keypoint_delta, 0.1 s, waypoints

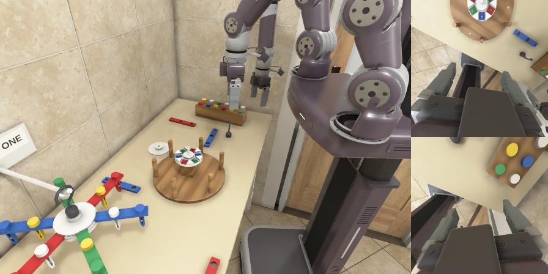R 257 500 1059, 0 100 0, -26 0 96, 94. L 91 338 721, 0 100 0, 3 0 100, 94. Base. Camera 1465, 0 56 83, 100 -1 0

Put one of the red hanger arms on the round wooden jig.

R500500500499500499499500499 L499500499501500501501501501 B574535504
